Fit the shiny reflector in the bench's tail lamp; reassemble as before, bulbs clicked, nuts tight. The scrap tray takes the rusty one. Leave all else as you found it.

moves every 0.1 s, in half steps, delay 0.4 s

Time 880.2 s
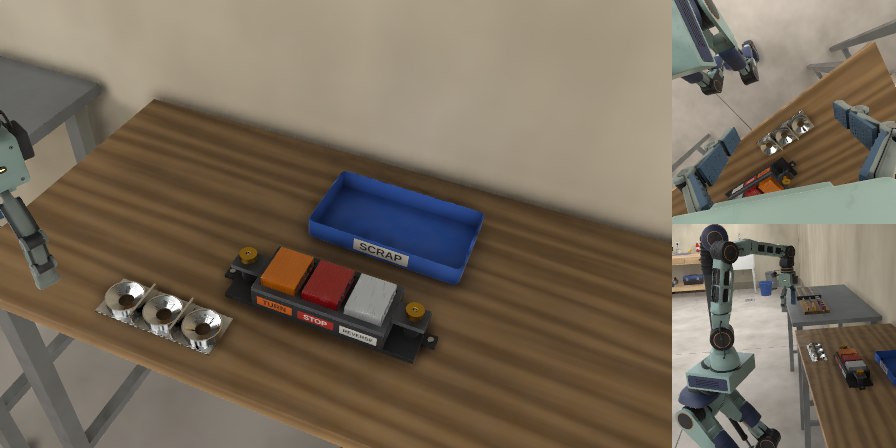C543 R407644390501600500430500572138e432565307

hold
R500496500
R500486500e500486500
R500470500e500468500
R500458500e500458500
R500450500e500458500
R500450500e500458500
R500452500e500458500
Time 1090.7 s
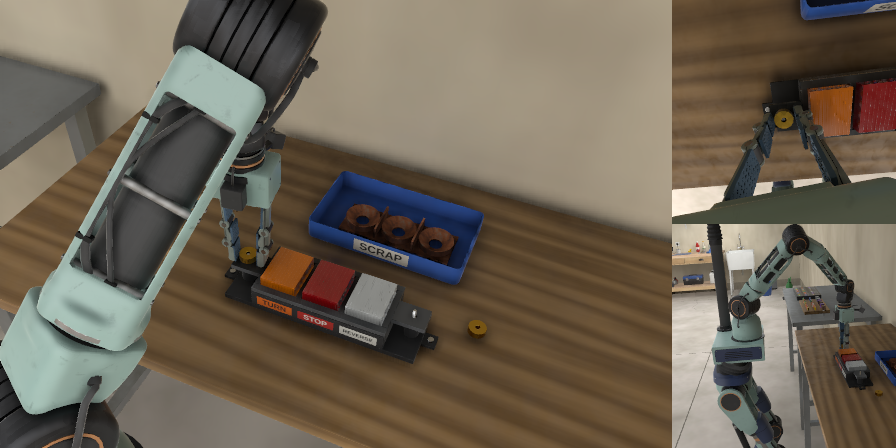C543 R472681429500600500597500475028e486556362

R498500499500550500500
R498502499498594501500
R498502499498614501500
R498502499498620501500
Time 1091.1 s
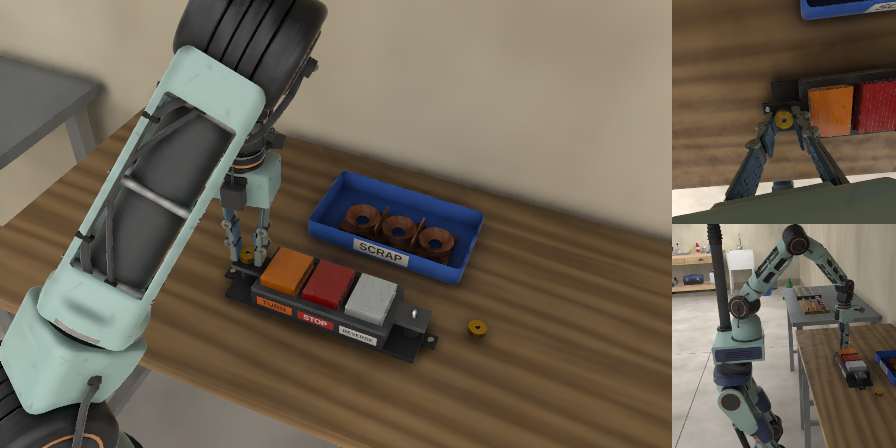C543 R472681429500600500597500474026e486555362

R498502499498622499500
R498502499498620499500
R498502499498620499500
R498502499498620501500
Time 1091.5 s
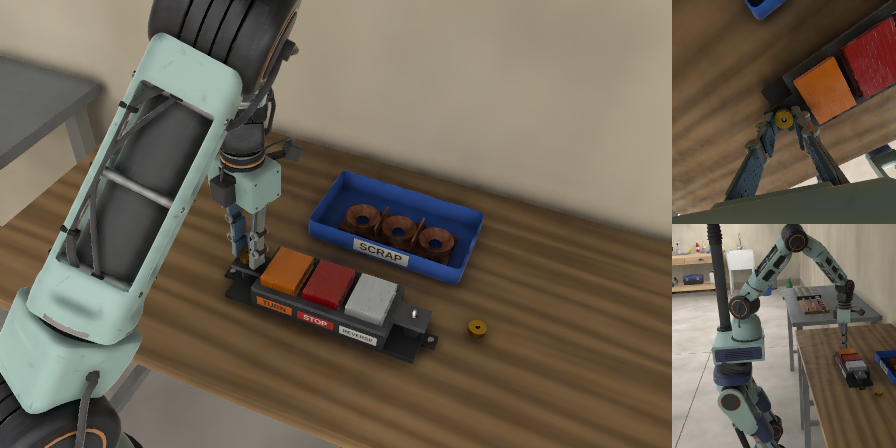C543 R472681429500600500558500418026e478552364

R498502499498618501500
R498502499498620501500
R498502499498620501500
R498502499498620501500
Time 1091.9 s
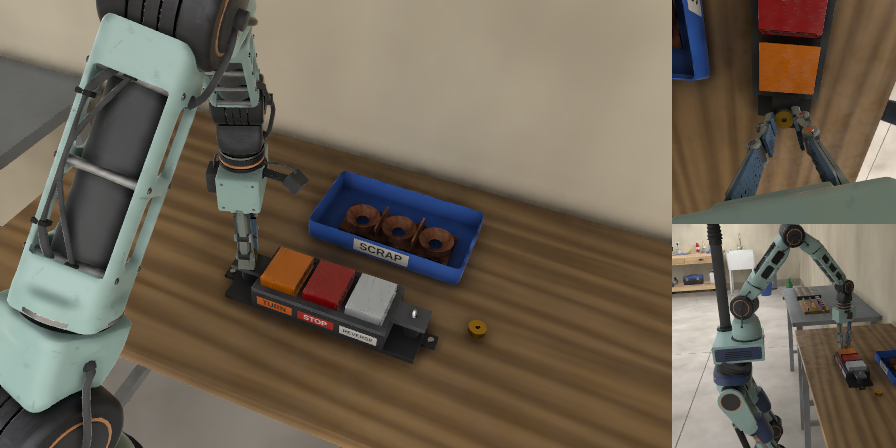C543 R472681429500600501473501404026e469550366

R498502499498620501500
R498502499498620501500
R498502499498618501500
R498502499498620501500
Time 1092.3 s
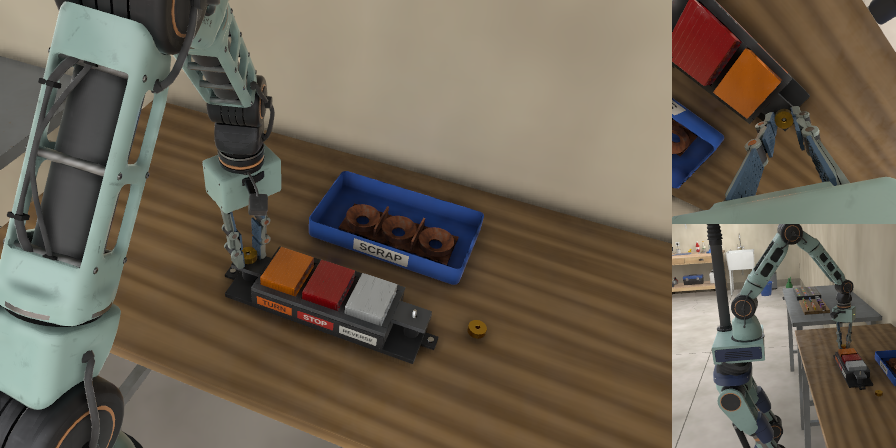C543 R472681429500600501413501451026e463549368

R500502500498618499500
R500502500498620499500
R500502500500618500500
R500502500500620500500
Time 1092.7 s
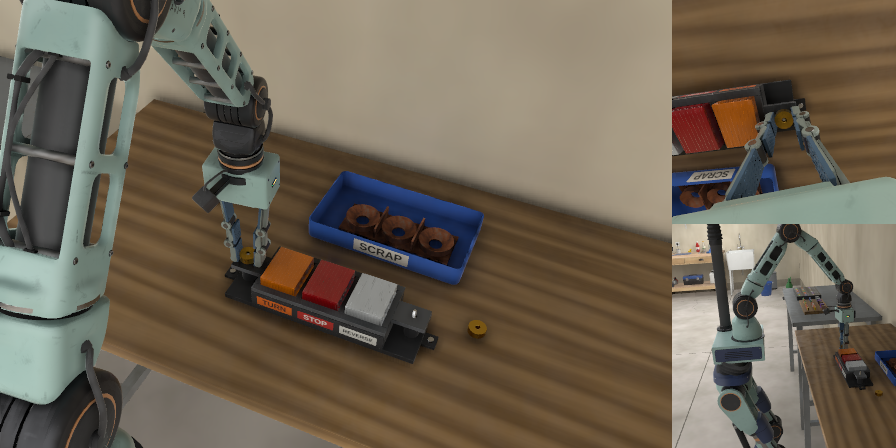C543 R472681429500600501412500547026e454549371

R500500500498620499500
R500500500498622499500
R500500500499620498500
R500500500499618498500e468506509
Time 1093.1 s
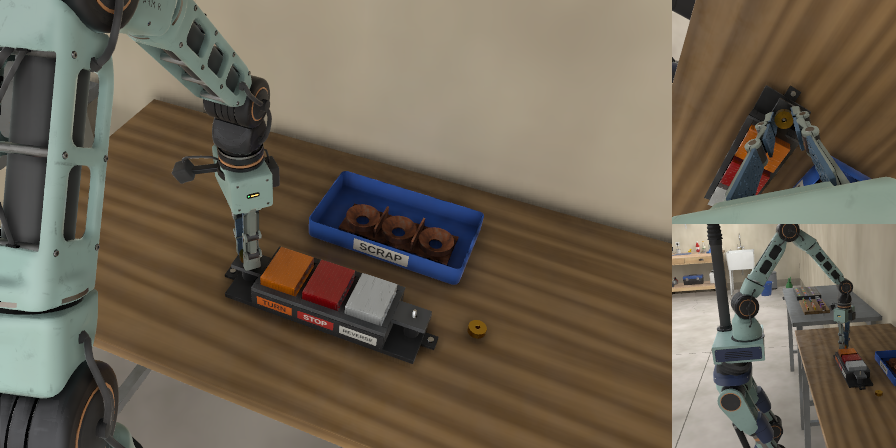C543 R472681429500600500481499598026e447549373

R500500500500620500500
R501500498500620500500
R501500498501620498500
R498500499499618498500
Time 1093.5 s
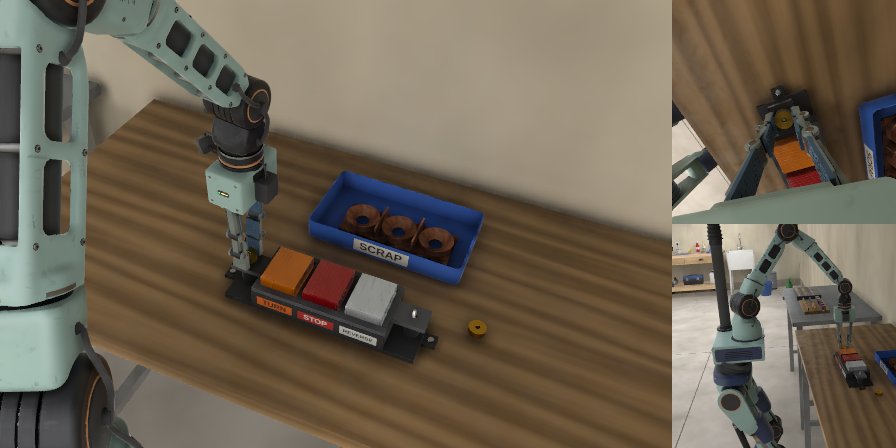C543 R472681429500600500556500583026e441550375

R498498499498606499500
R498498499500584500500
R500498500501548498500
R500498500500518500500
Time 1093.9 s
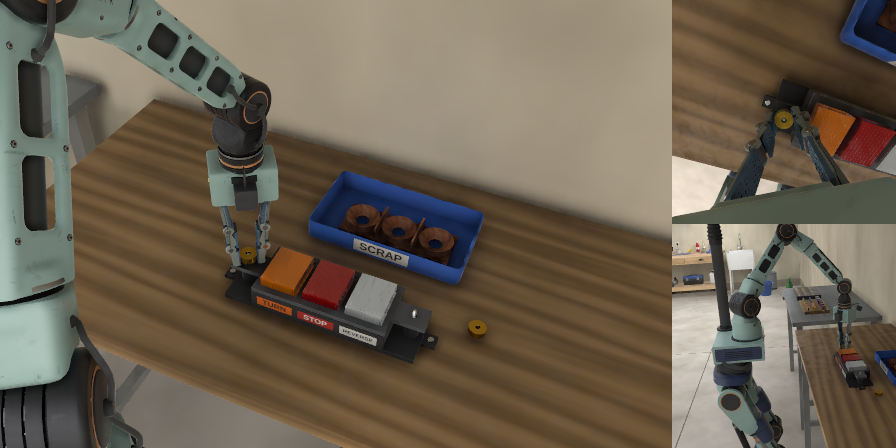C543 R471681429500600501600500499026e432553378

hold
R500498500500502500500
R500498500500504500500
R500498500500520500500e477510506
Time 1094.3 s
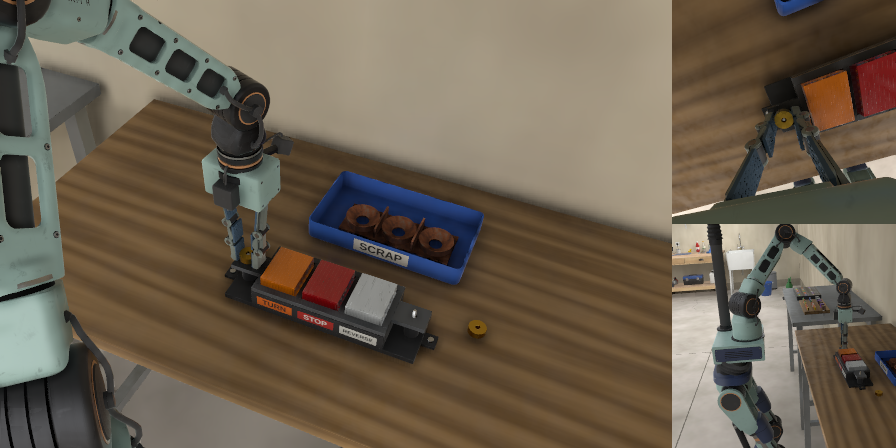C543 R471681429500600500587500451026e428555379

R500498500501532498500e459520511
R500498500501526498500
hold
R501498498500506500500
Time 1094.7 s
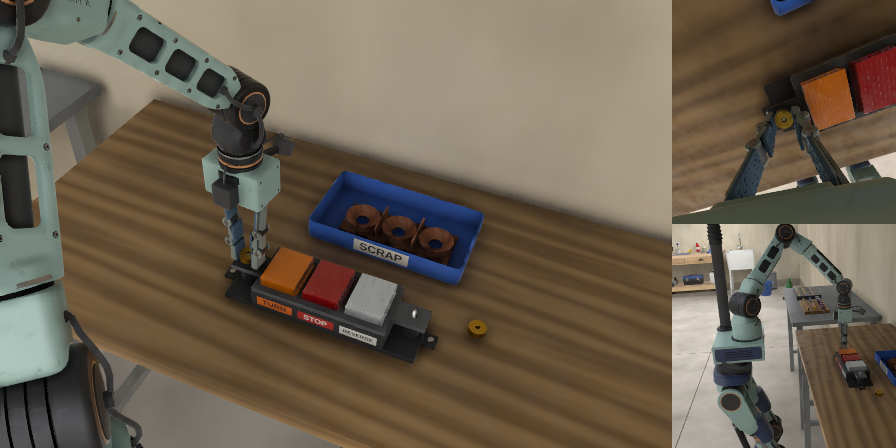C543 R471681429499600500585501447026e426556380

hold
R501498498500504500512
hold
hold
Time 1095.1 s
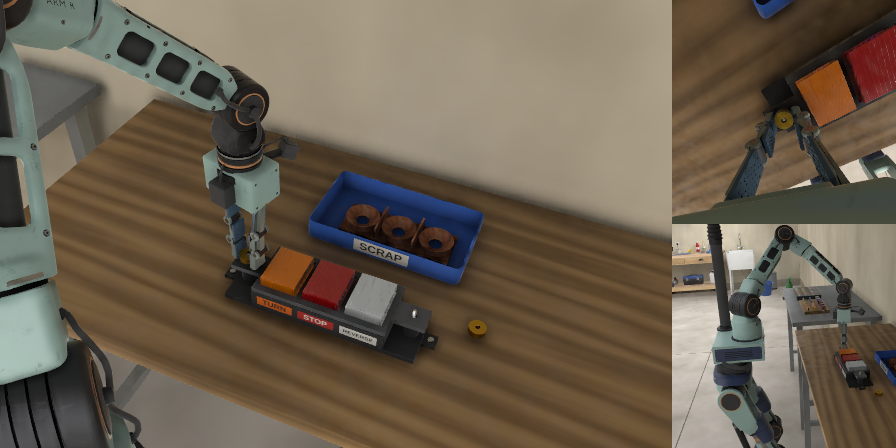C543 R471681430500600501579500438026e423558380

hold
R500496500498496499500e494504500
R502470501498476499500e486496490
R507444498500454500500e495480476
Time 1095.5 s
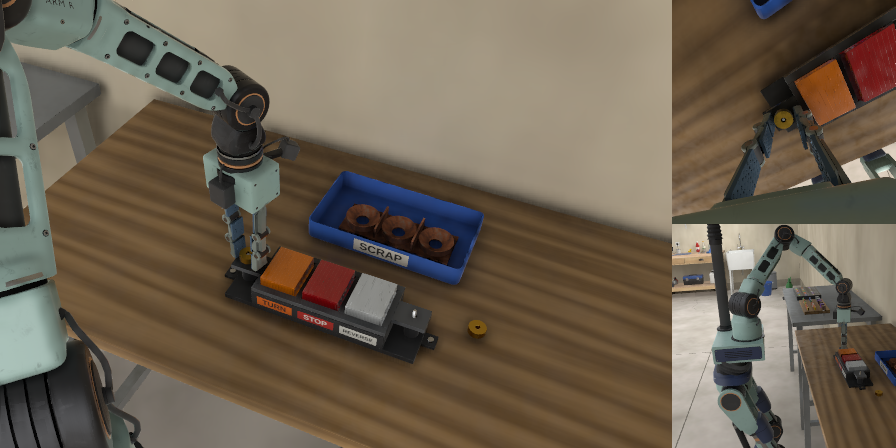C543 R471681429500600501578501437038e423557380

R531438492500434500500
R561448482499420502500
R593472475499412502500
R613490468499410502500
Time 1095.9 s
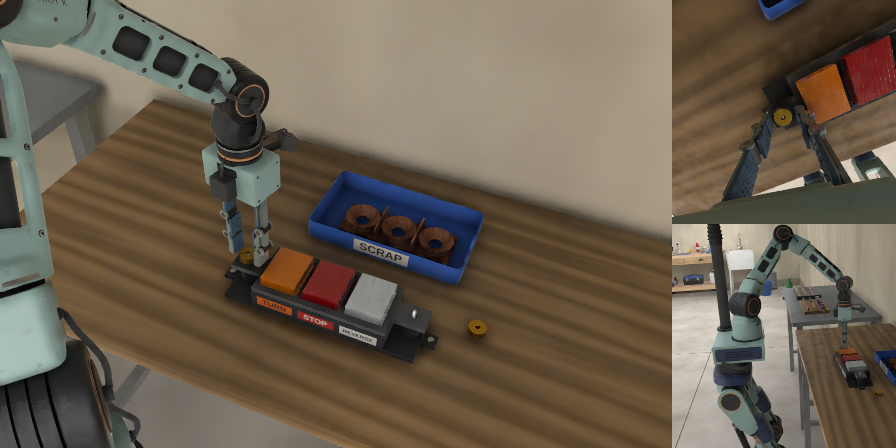C543 R472674429500600500588500452038e421556378

R623500465500408500500
R625500465500408500500
R621500464500410500500
R623502463500410500500
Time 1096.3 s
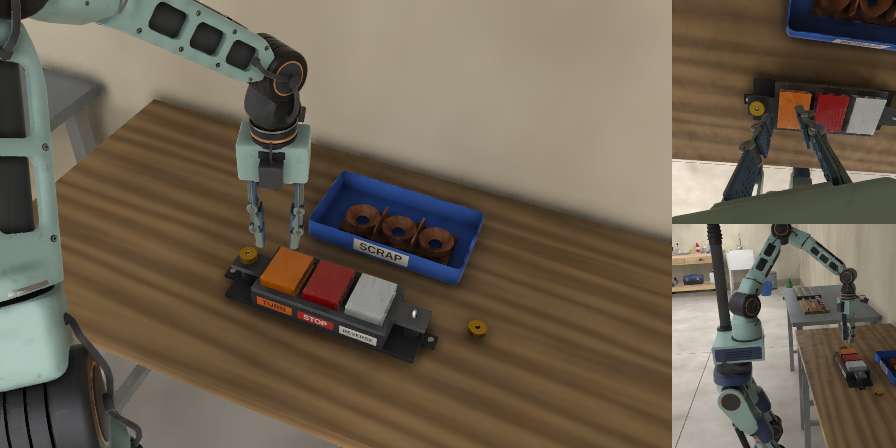C543 R490667424500600500599500512038e437550375

R623502465500408500500
R623500465500408500500
R621500464502410501500
R623500465502410499500
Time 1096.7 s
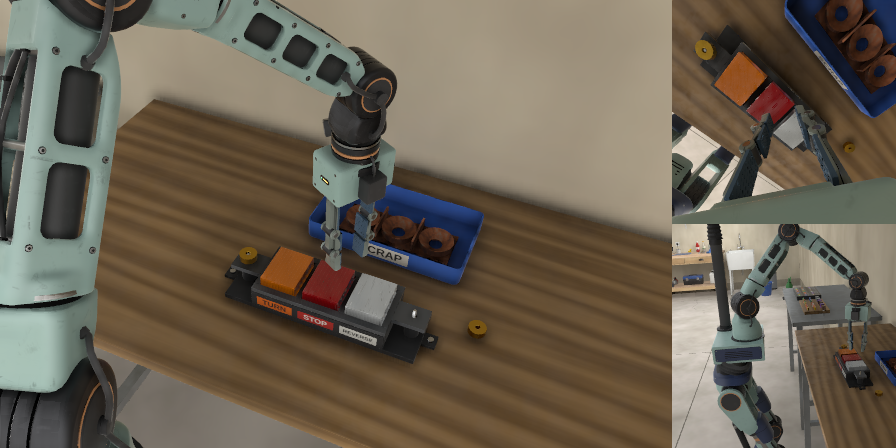C543 R517668416499600500569501572038e456552374

R619506464502408499500
R611516468502408499500
R580542477502412499500
R548568487501416498500
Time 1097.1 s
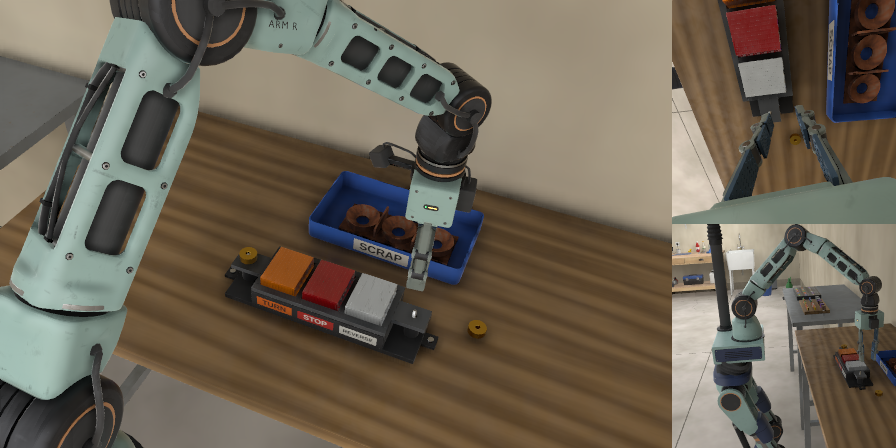C543 R543667409499600500509500600038e476557372

R520574495501430498500
R504560499501452498500
R498532499501476498500
R498510499501492498500
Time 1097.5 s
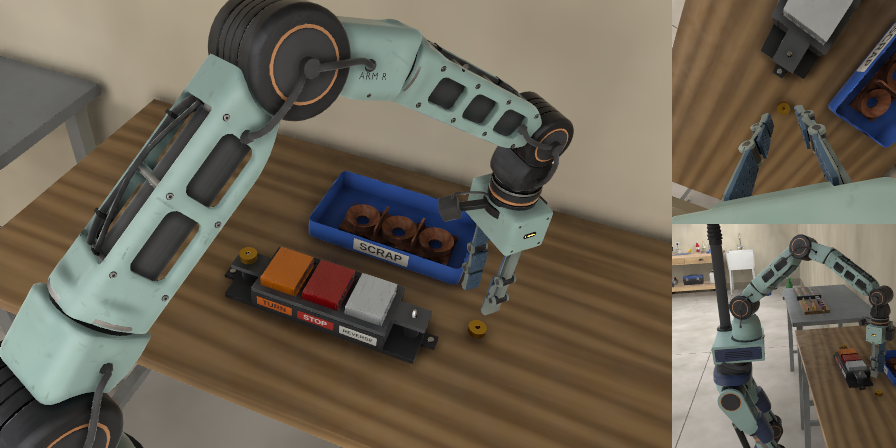C543 R562676403499600500445500584038e493566368

hold
hold
R499516504
R500532506
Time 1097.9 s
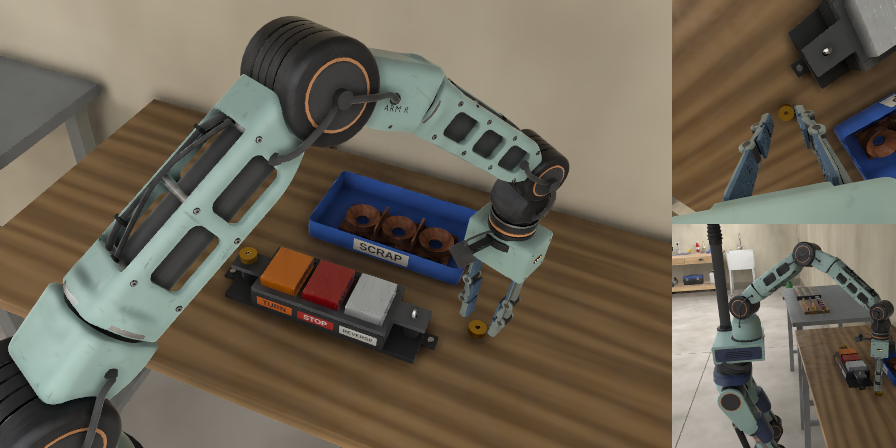C543 R562684403500600500428500569038e497569368

R501540504
R500536500
R500522500
R500508500
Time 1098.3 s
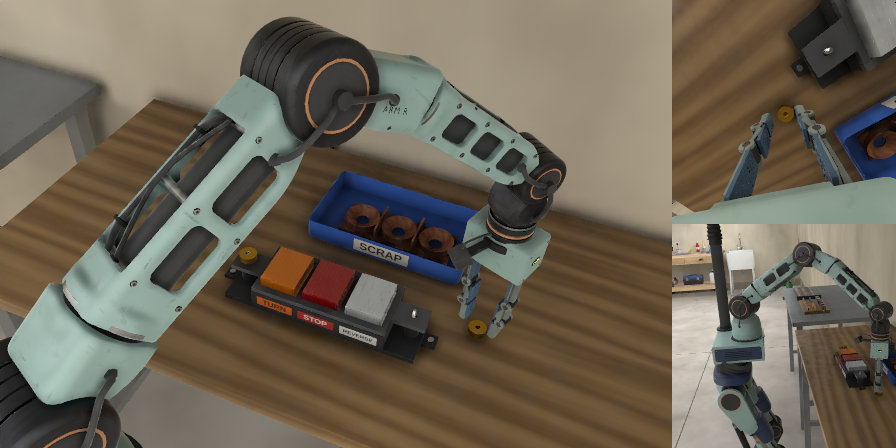C543 R562688404500600500428500569038e497571369

R500500500
R500500500500500500462
R500500500
hold
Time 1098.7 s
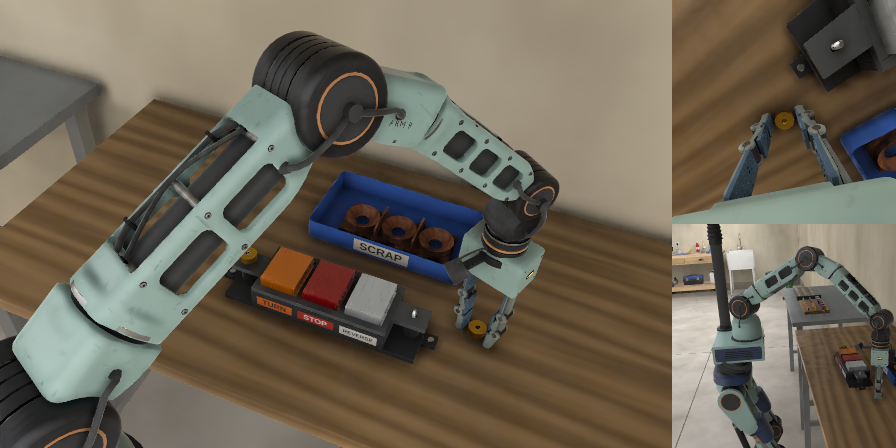C543 R562693404500600500428500569038e499574370

hold
hold
hold
hold
hold
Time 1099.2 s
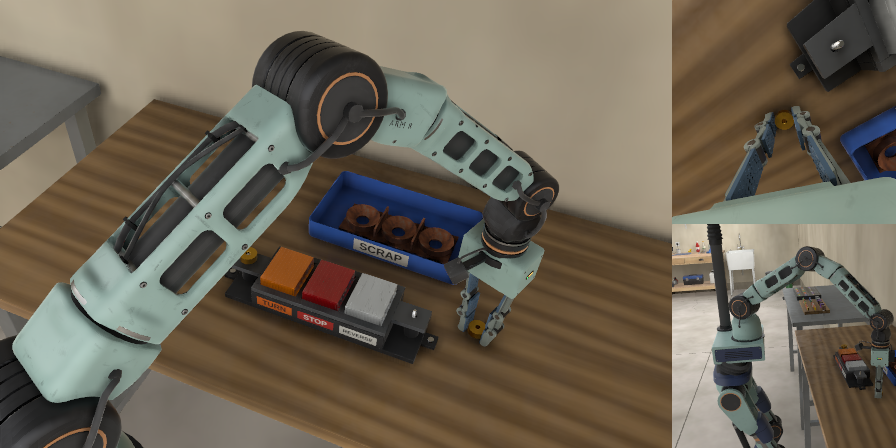C543 R562693404500600500428500569027e499574370

R500484500500476500500
R500468500500448500500
R500450500500422500500
R500442500500406500500
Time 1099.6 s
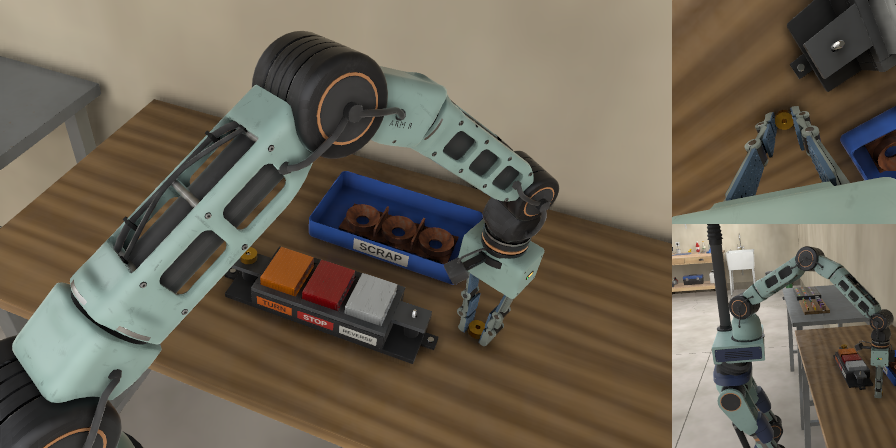C543 R562693404500600500428500569026e499574370

R501434502502396501500
R500438500500396500500
R492446500500394500500
R480456498500394500500
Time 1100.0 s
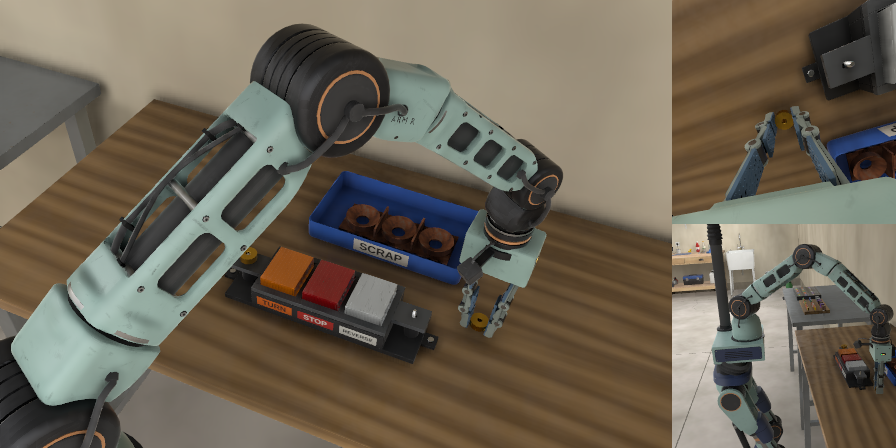C543 R562685404501600500405501532026e499568364

R463472498500394500500
R449486496500394500500
R439496495500396500500
R437498494500394500500e481472474
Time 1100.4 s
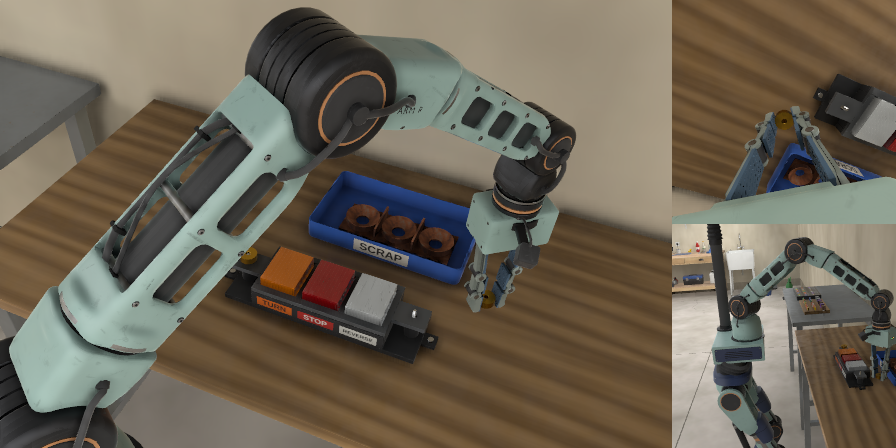C543 R561673404500600500410500456026e498562356

R438500497500396500500e482476476
R440502497499396502500e489480474
R449512496499396502500e499488475
R466522496501406502500e509500482
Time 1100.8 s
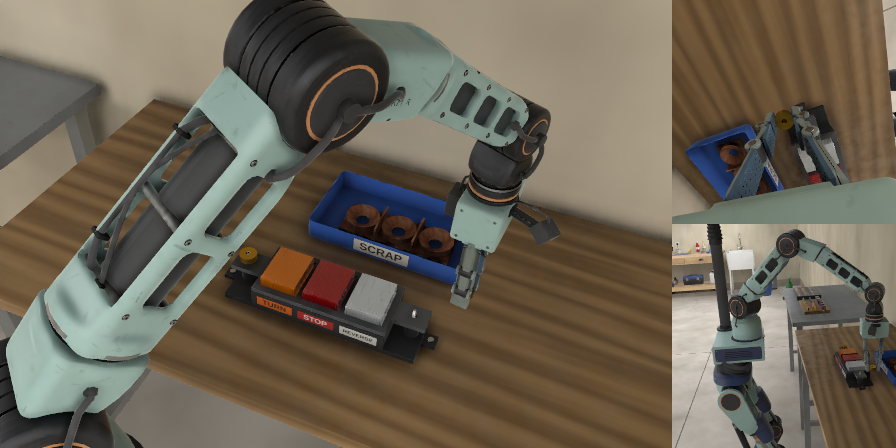C543 R550670403501600500468500405026e495555350

R482528499501432502500e516508488
R494526500502460501500e520512489
R498516499500482500500e515508492
R500504500500494500500
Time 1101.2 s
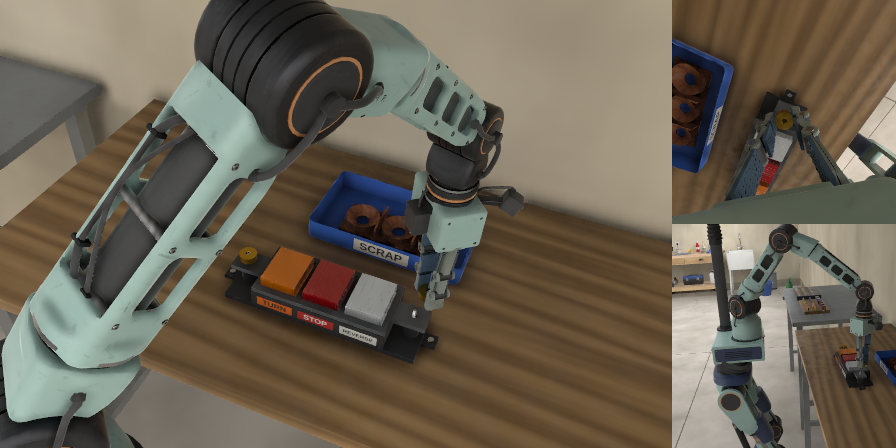C543 R538672402500600500544500410026e494553345

hold
hold
R500502500
R500506500
